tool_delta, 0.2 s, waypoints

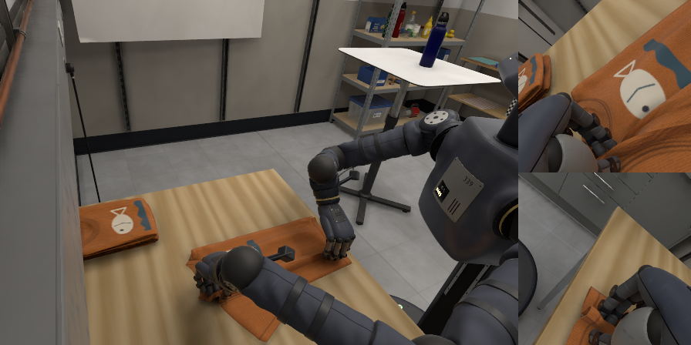R 265 621 590, 0 100 0, 45 0 -89, 7, tips 15 34 124, 21 56 126, 4 55 125, -12 54 122, -28 54 110. L -16 621 451, 0 100 0, 46 0 -89, 6, tips 15 -34 125, 21 -55 126, 4 -56 125, -13 -52 122, -28 -54 109. Base. Camera 637, 6 55 83, 99 -11 0

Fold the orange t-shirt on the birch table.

R500498503500500500493t500504500i500494500m500495500r500495500l500495500 L499498502500500500494t500494499i500506499m500505500r500505500l501504500 B500500500
